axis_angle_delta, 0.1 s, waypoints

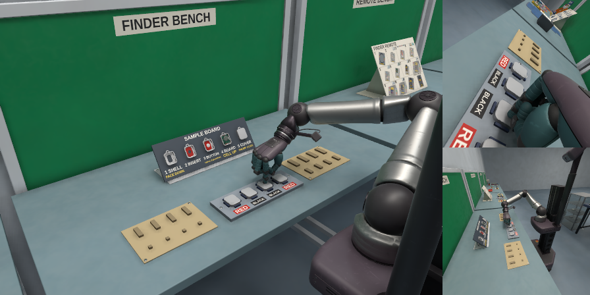R 442 25 35, 0 21 -98, -1 98 21, 0, tips 21 44 80, 17 47 124, 6 43 74, -10 40 66, -22 38 60. Base. Camera -222 682 625, 72 -53 -46, -60 -80 -1

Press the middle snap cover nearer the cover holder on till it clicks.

position: 0.0 5.7 1.4; rotation: -0.97 -0.16 0.19 0.5; thumb: 0.0 0.0 0.0; index: -0.1 0.4 0.1; middle: 0.0 0.0 0.1; ring: 0.0 -0.1 0.1; little: 0.0 0.0 0.0
base: 0.0 0.0 0.1
